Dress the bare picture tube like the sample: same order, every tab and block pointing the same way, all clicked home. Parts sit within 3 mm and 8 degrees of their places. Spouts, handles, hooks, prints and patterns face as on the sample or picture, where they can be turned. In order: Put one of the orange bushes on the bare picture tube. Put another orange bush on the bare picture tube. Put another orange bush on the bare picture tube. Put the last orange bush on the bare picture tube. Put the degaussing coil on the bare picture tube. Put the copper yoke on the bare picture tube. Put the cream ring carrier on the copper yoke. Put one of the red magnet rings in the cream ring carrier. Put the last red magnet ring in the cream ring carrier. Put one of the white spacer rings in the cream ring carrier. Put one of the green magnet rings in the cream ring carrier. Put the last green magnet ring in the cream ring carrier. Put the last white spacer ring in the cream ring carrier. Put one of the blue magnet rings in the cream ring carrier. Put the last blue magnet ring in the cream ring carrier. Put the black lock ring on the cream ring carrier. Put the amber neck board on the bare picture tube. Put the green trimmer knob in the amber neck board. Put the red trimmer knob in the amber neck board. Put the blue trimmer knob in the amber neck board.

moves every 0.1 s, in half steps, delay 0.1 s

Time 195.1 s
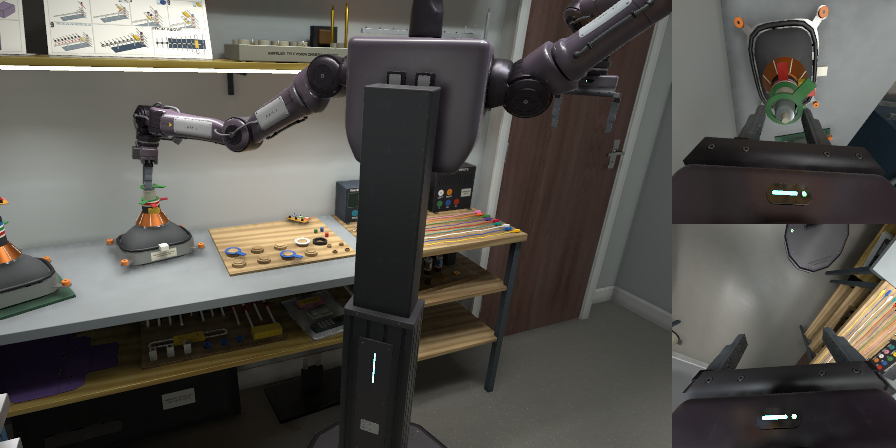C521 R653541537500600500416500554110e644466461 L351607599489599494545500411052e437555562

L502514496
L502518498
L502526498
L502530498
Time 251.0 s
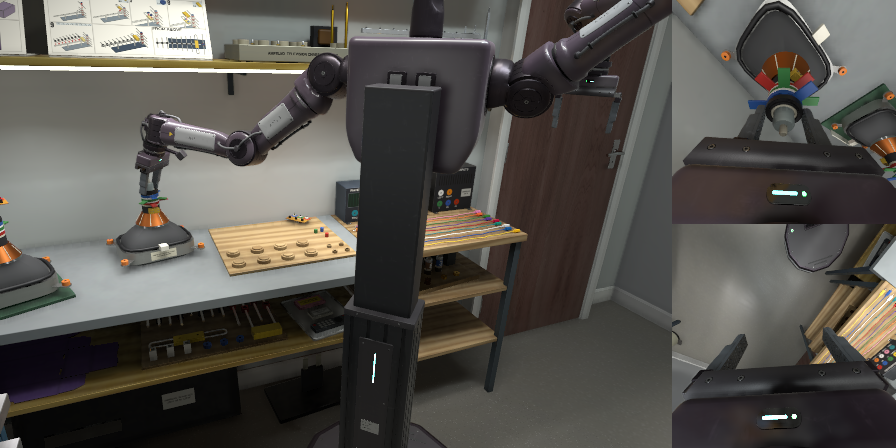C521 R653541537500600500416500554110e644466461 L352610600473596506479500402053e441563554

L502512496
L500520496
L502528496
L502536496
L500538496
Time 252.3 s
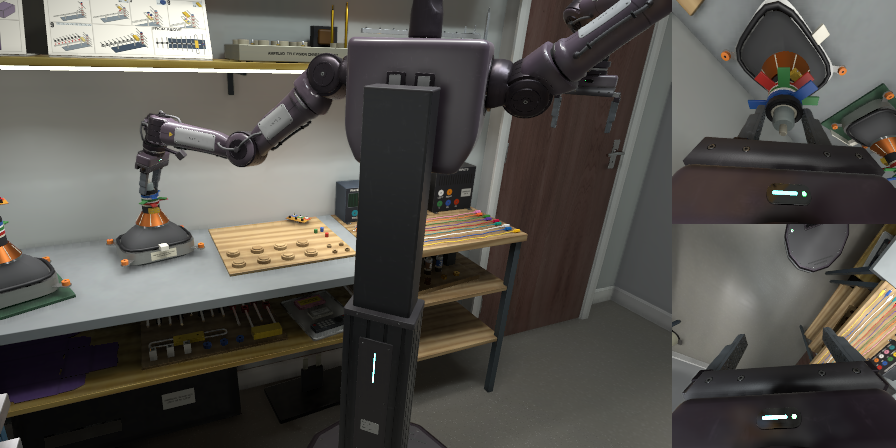C521 R653541537500600500416500554110e644466461 L351610600474596506479500402053e441563554

hold
hold
hold
L502500498
L502502498500500500510
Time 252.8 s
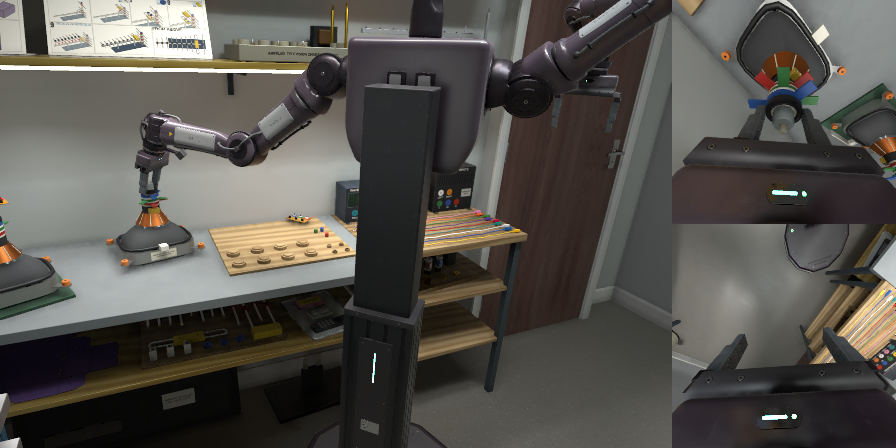C521 R653541537500600500416500554110e644466461 L352610600474596506479500402053e441563554

L502502498500500500508
hold
hold
hold
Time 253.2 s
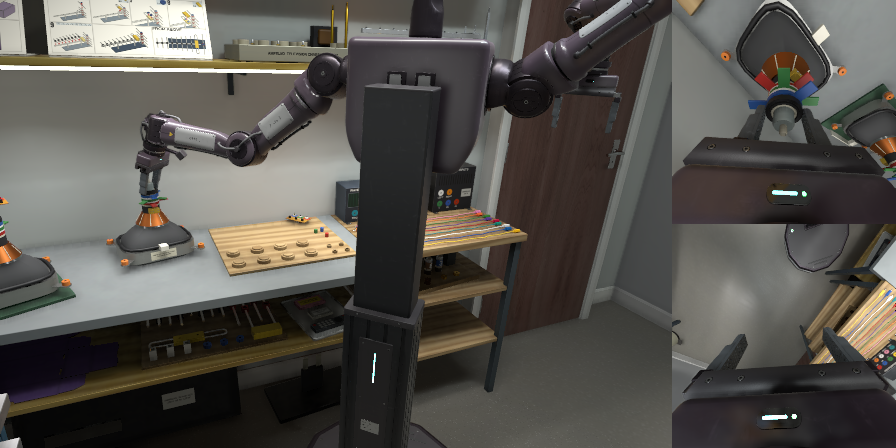C521 R653541537500600500416500554110e644466461 L352610600474596506479500402061e441563554

hold
hold
hold
L502492496
L502486496
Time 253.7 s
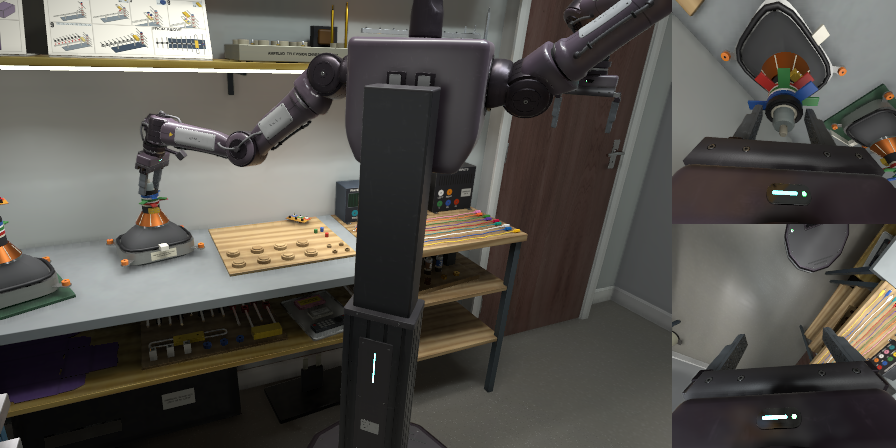C521 R653541537500600500416500554110e644466461 L352610600474596506479500402061e441563554

L500480498
L498478498
L496484500
L494492501
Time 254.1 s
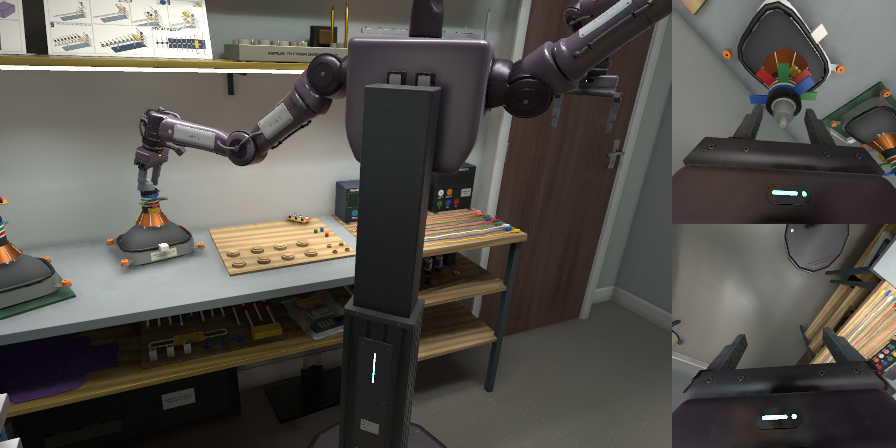C521 R653541537500600500416500554110e644466461 L351606600474596506479500402061e441562555

hold
hold
hold
L502498498500500500478
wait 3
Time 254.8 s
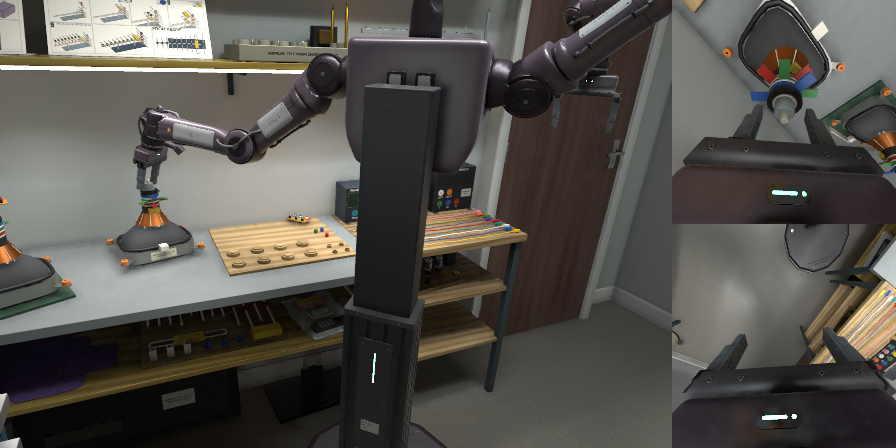C521 R653541537500600500416500554110e644466461 L350606600474596506479500402061e440562555

hold
hold
hold
hold
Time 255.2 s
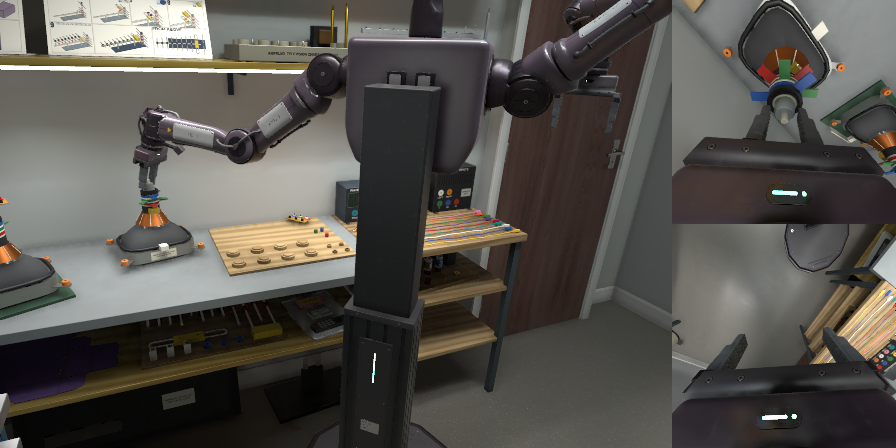C521 R653541537500600500416500554110e644466461 L350606600474596506479500402039e440562555

L500500496
L500506496
L502508498
L502508498
L502506496
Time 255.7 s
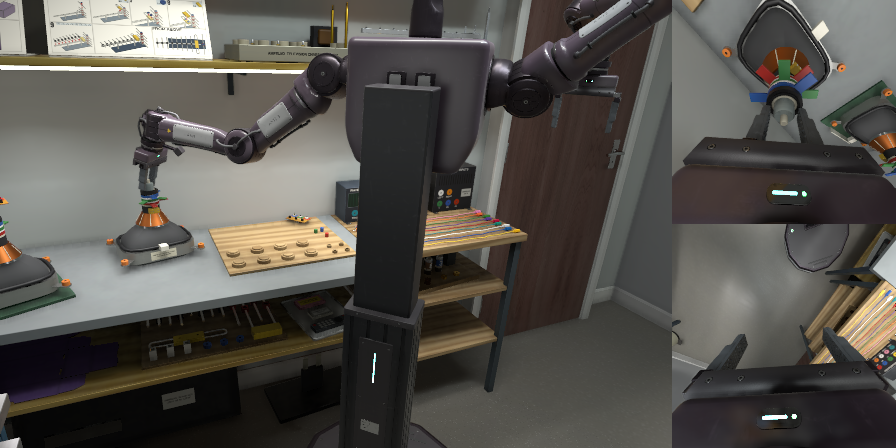C521 R653541537500600500416500554110e644466461 L350608600474596506479500402039e440562555

hold
hold
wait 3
L502510498
L502516498
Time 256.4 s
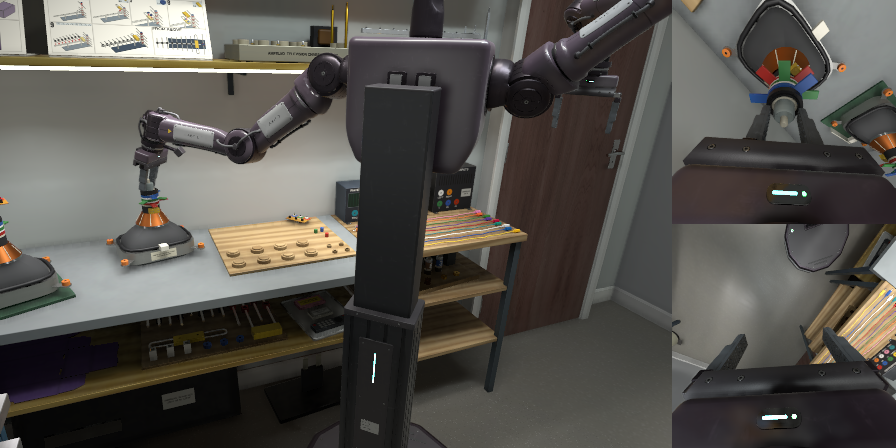C521 R653541537500600500416500554110e644466461 L350608600473596506479500402039e440562555

L502526496
L500536496
L500542496
L500546496
